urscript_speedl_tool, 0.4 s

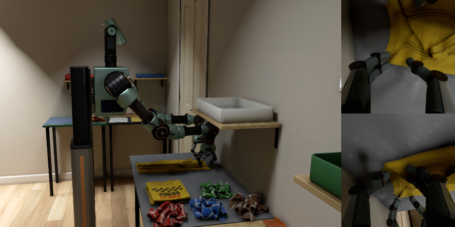R 212 616 1717, -8 96 26, -100 -7 -2, 31, tips 0 -25 145, 12 24 147, -12 24 147. L 194 615 1840, 6 97 -23, -98 1 -22, 31, tips 0 25 145, 12 -23 147, -12 -23 147. Base. Camera 1413, 0 18 98, 100 -1 0

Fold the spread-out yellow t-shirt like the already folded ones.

speedl(in_tool([0.011, -0.006, 0.030, 0.03, -0.01, 0.01]), a=5) # right
rq_move(192) # right
set_thumb([0.000, 0.000, 0.000]) # right
set_index([0.000, 0.000, 0.000]) # right
set_middle([0.000, 0.000, 0.000]) # right
speedl(in_tool([0.011, 0.005, 0.034, 0.00, 0.00, 0.00]), a=5) # left
rq_move(192) # left
set_thumb([0.000, 0.000, 0.000]) # left
set_index([0.000, 0.000, 0.000]) # left
set_middle([0.000, 0.000, 0.000]) # left
set_base([0.000, 0.000, 0.000])
